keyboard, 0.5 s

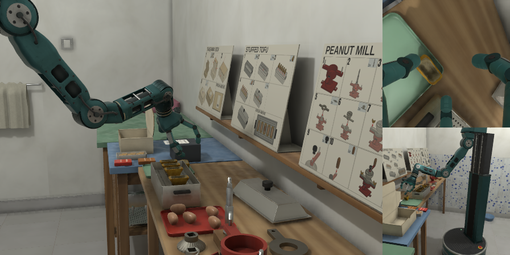R -19 359 1487, 53 85 7, 53 -26 -81, 79, tips 0 -48 152, 41 24 153, -42 24 153. Base. Camera 1259, 0 19 98, 100 0 0

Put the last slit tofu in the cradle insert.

> d2 f10 w2
